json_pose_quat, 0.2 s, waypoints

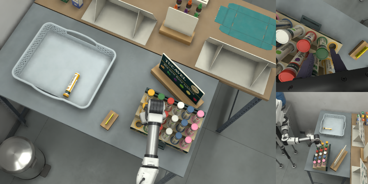R 691 -340 1036, 0 0 -100, -46 89 0, 42. Base. Camera 244 -262 2494, 37 1 -93, 19 -98 7
{"arm": {"position": [0.691, -0.340, 1.036], "rotation": [0.001, -0.236, 0.972, 0.000], "gripper": 0.042}, "base": [0.000, 0.000, 0.000]}

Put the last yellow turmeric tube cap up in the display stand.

{"arm": {"position": [0.691, -0.340, 1.059], "rotation": [0.000, -0.236, 0.972, 0.000]}}
